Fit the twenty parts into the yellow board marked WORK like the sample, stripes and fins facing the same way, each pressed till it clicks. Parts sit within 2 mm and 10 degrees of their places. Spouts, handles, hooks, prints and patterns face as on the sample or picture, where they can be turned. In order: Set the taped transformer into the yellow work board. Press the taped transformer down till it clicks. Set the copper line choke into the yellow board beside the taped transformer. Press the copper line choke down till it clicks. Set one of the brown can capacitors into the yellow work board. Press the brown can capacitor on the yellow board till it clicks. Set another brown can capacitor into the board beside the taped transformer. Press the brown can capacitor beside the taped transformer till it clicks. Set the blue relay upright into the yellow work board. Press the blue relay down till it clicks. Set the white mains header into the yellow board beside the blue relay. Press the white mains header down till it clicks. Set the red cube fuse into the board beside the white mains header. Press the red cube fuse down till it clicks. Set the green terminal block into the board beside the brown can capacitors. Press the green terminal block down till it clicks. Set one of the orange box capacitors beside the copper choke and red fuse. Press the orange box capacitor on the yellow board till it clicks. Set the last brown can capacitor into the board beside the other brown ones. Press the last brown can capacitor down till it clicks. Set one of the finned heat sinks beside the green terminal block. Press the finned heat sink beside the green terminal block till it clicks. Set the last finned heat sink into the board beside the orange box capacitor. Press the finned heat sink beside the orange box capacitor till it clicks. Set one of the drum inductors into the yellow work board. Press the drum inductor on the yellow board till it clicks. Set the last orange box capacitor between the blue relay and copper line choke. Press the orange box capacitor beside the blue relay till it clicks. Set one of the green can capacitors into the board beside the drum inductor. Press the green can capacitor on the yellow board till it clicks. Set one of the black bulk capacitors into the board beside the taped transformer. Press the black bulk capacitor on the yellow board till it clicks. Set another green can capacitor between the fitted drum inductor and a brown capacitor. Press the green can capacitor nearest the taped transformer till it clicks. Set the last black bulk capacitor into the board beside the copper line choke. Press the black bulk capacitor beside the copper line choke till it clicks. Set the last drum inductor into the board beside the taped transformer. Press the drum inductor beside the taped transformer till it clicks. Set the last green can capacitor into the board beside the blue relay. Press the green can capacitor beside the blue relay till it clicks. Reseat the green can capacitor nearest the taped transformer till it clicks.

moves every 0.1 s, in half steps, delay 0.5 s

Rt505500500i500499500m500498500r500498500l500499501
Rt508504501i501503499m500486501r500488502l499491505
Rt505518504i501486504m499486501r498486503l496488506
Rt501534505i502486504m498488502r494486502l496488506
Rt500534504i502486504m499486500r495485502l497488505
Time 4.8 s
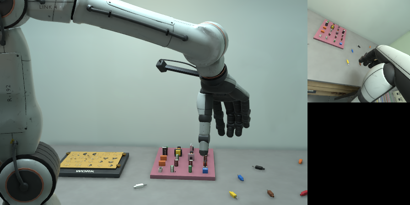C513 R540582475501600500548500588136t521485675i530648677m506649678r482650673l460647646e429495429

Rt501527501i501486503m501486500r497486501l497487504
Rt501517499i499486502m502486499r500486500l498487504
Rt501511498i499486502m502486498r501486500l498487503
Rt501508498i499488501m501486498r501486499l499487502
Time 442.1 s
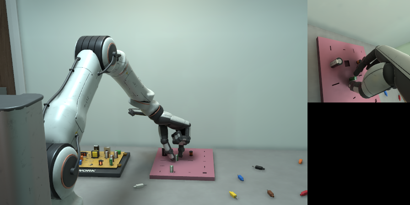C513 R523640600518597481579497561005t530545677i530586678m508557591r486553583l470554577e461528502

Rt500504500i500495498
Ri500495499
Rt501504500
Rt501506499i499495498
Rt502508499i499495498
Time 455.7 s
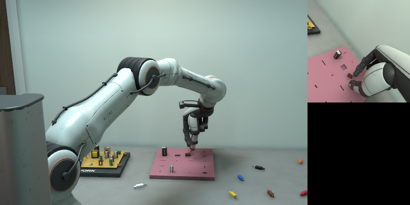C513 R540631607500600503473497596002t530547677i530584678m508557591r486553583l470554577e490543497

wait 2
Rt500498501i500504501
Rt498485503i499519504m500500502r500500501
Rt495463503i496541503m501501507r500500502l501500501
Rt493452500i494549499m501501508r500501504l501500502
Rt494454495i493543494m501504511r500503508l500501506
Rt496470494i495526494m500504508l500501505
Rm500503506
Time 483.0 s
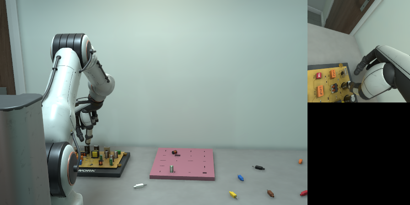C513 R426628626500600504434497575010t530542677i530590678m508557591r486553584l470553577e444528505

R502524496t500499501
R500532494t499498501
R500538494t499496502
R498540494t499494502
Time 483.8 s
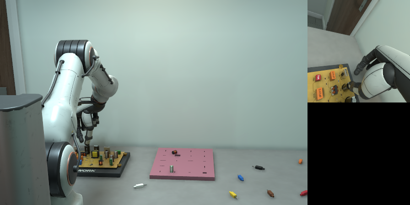C513 R426630626498600502435497576008t530544676i530590678m508557591r486553584l470553577e445531507

R499532493t500484502
R499520493t500482502
R499506493t500482502
R501490492t500482502
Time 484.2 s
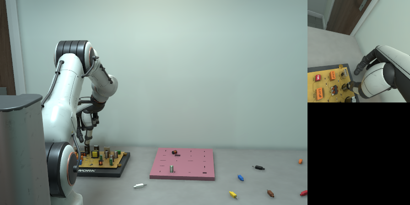C513 R426630626499600502435498576008t531544677i530590678m508557591r486553584l470553577e445531507

R502480493t501487501
R503470497t500506499
R502478499t499514499
Rt499514499
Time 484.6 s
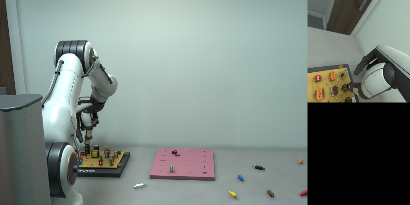C513 R425630626499600502435498576014t530538678i530590678m508557591r486553584l470553577e445531507

Rt500509499
hold
Rt492477499i493522500m501505515r500502507l500502507
Rt492476500i493525501
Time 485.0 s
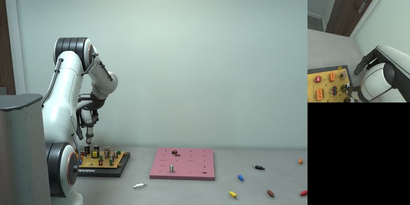C513 R426626625498600503435497576019t530533678i530590678m508557591r486553584l470553577e445528505

Rt493471500i494533500r500502506
Rt498479499i497525499
Rt499480499i498519499r500501502l500500501
Rt500484500i499515500
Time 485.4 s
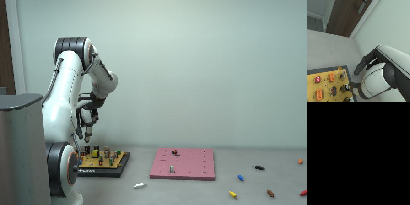C513 R426626625498600503435497576017t528537677i529594678m508558594r486553585l470554578e445528505

Rt500483499i500513499r500501502
hold
Rt500491498i500508498
hold
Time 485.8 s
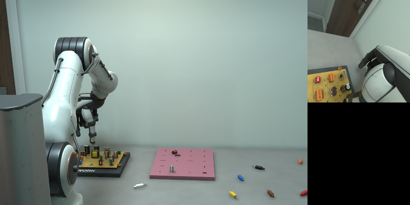C513 R426626626498600503435497576071t522504677i522631678m509562606r486556591l470555584e445528505

Rt500499500i500501500
R505490496t500511501i500489501
R512480495t500517502i500489502
R530474496500502500500t500514501i500490501
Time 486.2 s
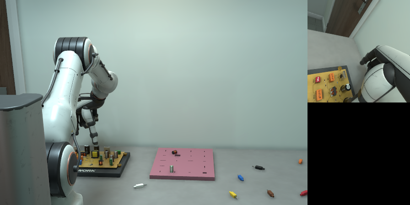C513 R426626626498600503435497576095t522487676i522645677m509562606r486556593l469555584e445528505

R550476494t500511500i500491500
R574482492500504500500t500510500i500489500
R592490491502506499500t500510500i500490500
R602496488502506499500t500510500i500489500
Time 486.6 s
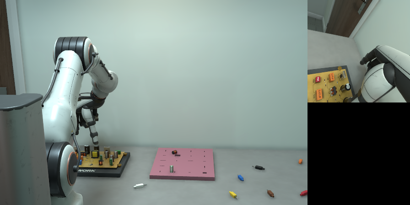C513 R427624625498600503435497576083t522496677i522638678m509562606r486556593l469555584e445528504

R605502488500504500500t500509500i500489500
R606504489499504498500t500508499i500489499
R606508489500506497500t500508495i500489490
R608508488500506497500t500509489i501488483
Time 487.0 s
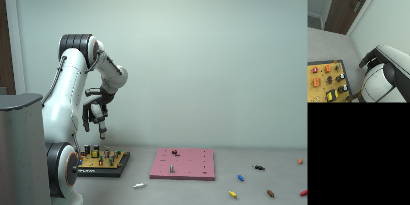C513 R442620624499600503437496578064t522509677i522626678m509562606r486556593l469555584e451526502

R608506488500506497500t501509483i502489481
R605508488500506497500t500505488i502490488
R605508488502506499500t501504490i502490495
R606508489500506500500t501508494i501491499
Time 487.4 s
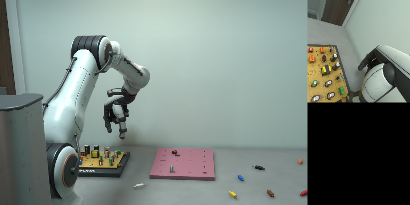C513 R465621622499600504440497580045t522520676i522611676m509562606r486556593l469555584e460528502

R608508488500506497500t502512495
R603512489500506497500
R600512489500506497500t499495501i500499499l501500500
R590516490t500500498i501494497m500500498r500501499l501501499
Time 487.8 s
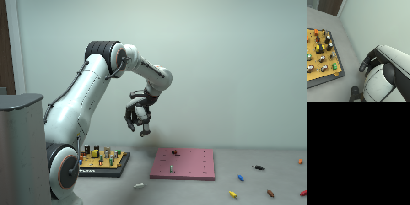C513 R488623620500600504444497582029t522529660i524597657m509562606r486556593l469555584e470533502

R577518493500504497500t500500499i499500500m500499500r500501501l501500500
R560522494t501507499i499501501m500500501
R545524494502504499500t501506499i500498499m500500499r499500499l500500499
R530524496t501503500i500501500m500501500r499500500l500500501
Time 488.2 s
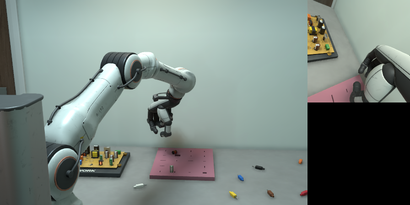C513 R512626618501600504447497585016t524539655i525591657m509562606r486557593l469555584e480542503

R516518497
R503512497t500499501r500500501l500500501
Rm500500501
hold
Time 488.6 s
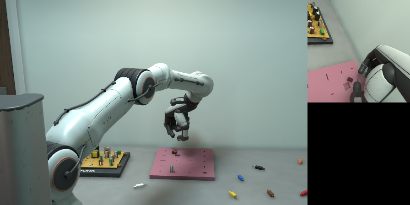C513 R526631617502600504449497586013t524542654i525590656m509562605r486557594l470555584e487553504

hold
hold
hold
hold
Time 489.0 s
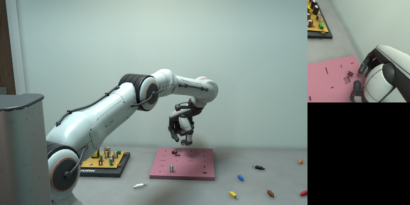C513 R528634616502600504450497586013t525542654i525591656m509562605r486557594l470556585e489555504

R497498500
hold
R496498498
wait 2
R488508507500496497500
R477518516500494497500
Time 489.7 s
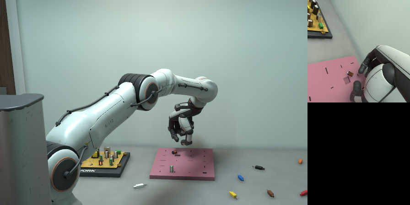C513 R528634617502600504450497586013t525542655i525591656m509562605r486557594l470556585e488555504

R473524520502494499500
R477522516502494499500
R485524510502496499500
R493526501
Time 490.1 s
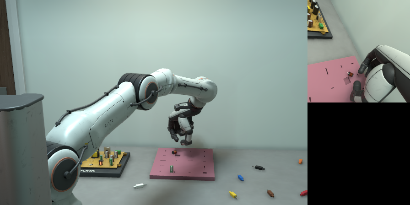C513 R527635617503600505449497586013t525542655i525591656m509562605r486557594l470556585e488556505

R499524498
R500520497
R499514498
R499506498
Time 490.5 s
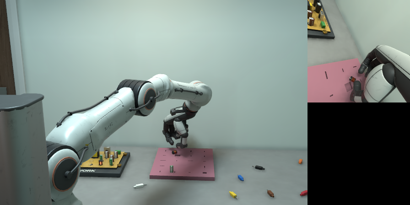C513 R522641621504600505445498584013t525542655i525591656m509562605r486557594l470556585e486561508

R499502498
R499502498
hold
hold
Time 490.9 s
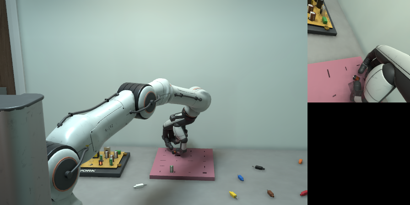C513 R522646621504600505445498584013t525542655i525591656m509562605r486557594l470556585e487563508

hold
R497498497t500505500i501495500
hold
R499498496t500505500i500495500
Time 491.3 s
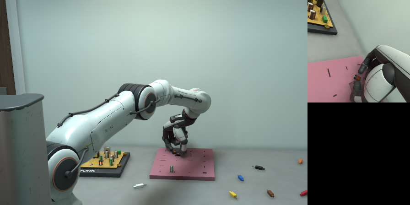C513 R522646621504600505445498584013t525542655i525591656m509562605r486557594l470556585e487563508

Ri500495500
Rt500502500i500495500
Rt500502500i501495500
Rt500503500i501495500
Rt500504500i501495500
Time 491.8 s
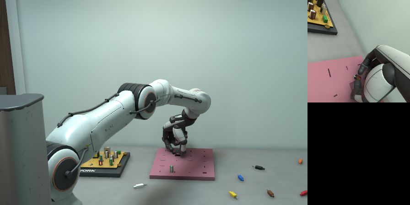C513 R522647621504600505445498584006t525547654i526586656m509562605r486557594l470556585e487563508

Rt500504500i500495500
Rt500501499i500498499m500500499r500500499l501500499
Rt500502498i500497497m500500496r500500496l501500496
R499500498m500499495
